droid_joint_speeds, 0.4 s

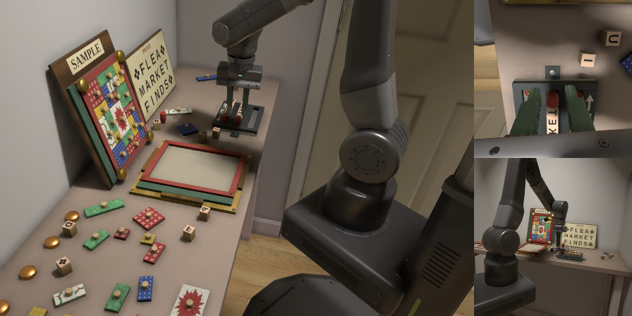R joints -16 22 106 0 52 65, 433 42 82, 0 0 -100, 75 67 0, 27. Torso joints 370. Camera -216 677 575, 57 -58 -58, -67 -74 7

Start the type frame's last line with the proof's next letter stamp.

[-0.74, -0.21, 0.24, -0.02, -0.04, -0.05, 0.76, 0.000]
